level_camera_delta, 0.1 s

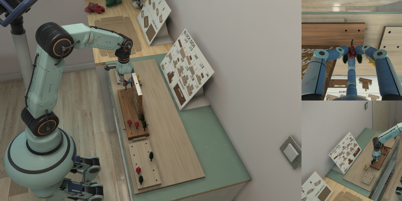R -120 895 938, 0 100 -1, 27 1 96, 17, tips 0 -17 145, 14 9 145, -14 7 145. Base. Camera 1033, 2 74 67, 100 -2 0

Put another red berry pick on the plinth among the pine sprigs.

R506505503501500500485t500521488i474483480m526485481
